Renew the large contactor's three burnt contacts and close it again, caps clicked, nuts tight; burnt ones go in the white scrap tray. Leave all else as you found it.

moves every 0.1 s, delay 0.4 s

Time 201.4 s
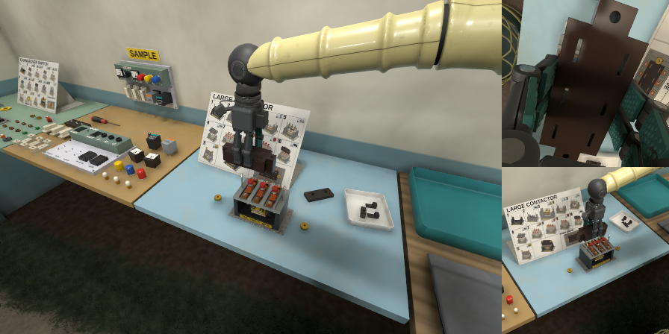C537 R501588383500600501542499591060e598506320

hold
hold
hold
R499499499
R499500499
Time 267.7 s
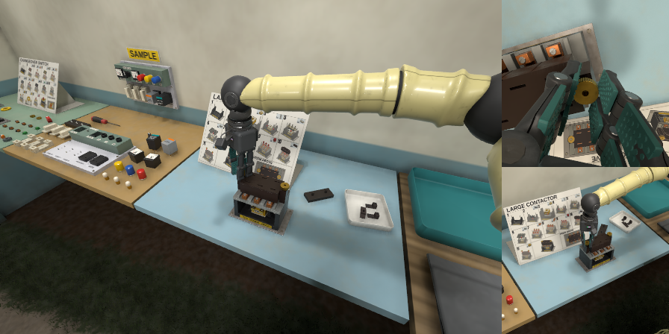C537 R493604387500600499454501589021e600531333

R500500500500553500500e489478492
R500500500500553499500e489479492
R500500500501553499500e487478491
R500500500501554499500
R500500500501553499500e483475489
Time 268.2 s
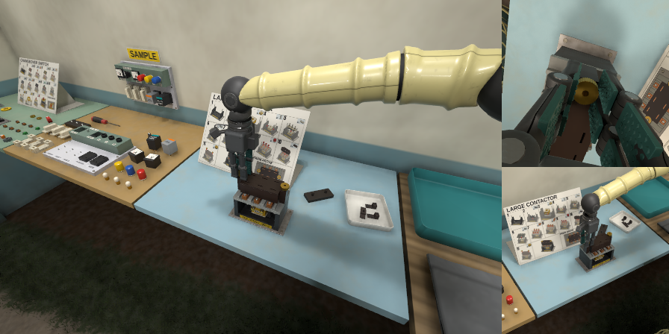C537 R493604387500600500550500587021e596520330

R500500500501553500500
R500500500501553500500e481475488
R500500500500553499500
R500500500500553499500e476475487
R500500500501554499500
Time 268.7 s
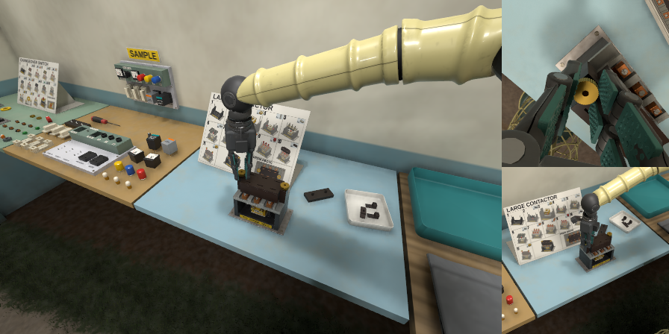C537 R493604387500600500600500502021e588508325

R500500500501553499500e472476485
R500500500501553499500
R500500500501553500500e467478483
R500500500501548499500
R500500500500539499500e473485487
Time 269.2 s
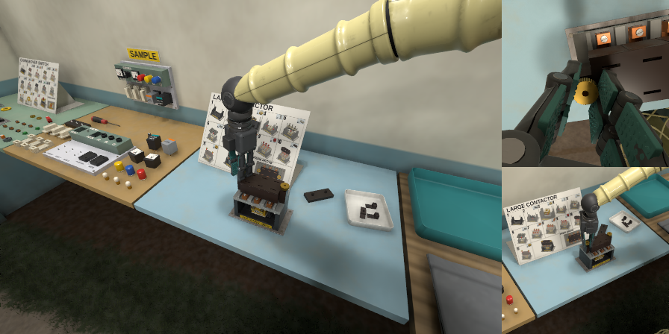C537 R493605387500600499554500416021e576494317

R501500500500526499500
R501500500501512499500
hold
hold
R500500500500493500513
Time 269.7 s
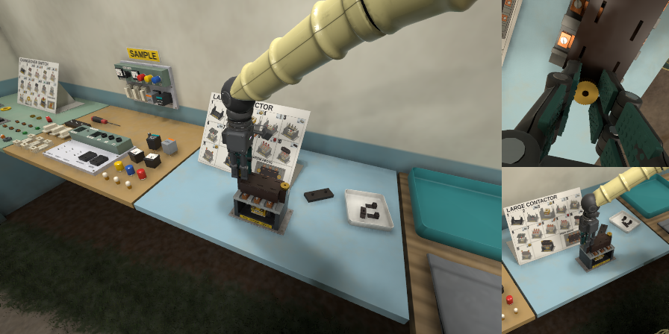C537 R494605387500600499465499406021e560484310

R500500500500484500500e512506505
R500499500500469499500e522511510
R500500500500455499500
R500500500499447500500e533521516
R500500500499447500500e534524517
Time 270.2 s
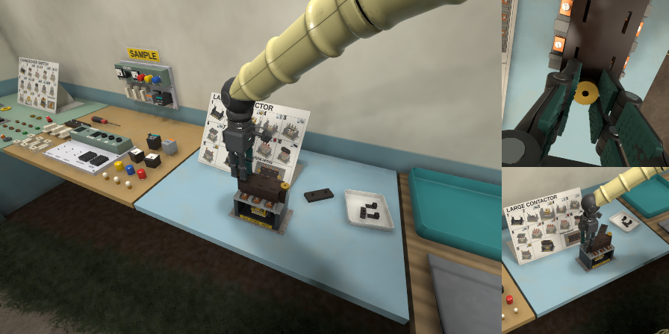C537 R494605387500600499458500409024e559483309

R500500500500447500500
R500500500500447500500e527524515
R500500500499447500500
R500501500499447500500e523527514
R500501500499448500500
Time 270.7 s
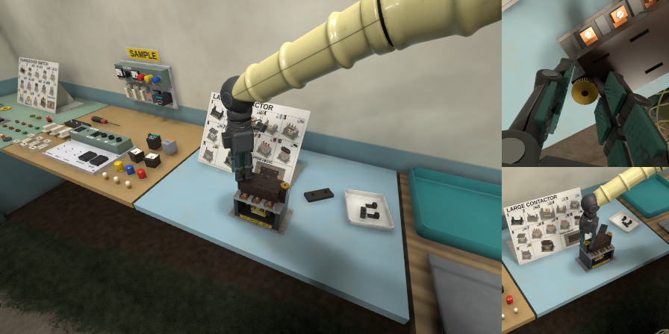C537 R493604387501600500539499408034e574492316

R500500500499447500500e519526512
R499500500500447500500e518526512
R500501500500447500500
R500500499499447500500e513523510
R499500499499446500500e512525510
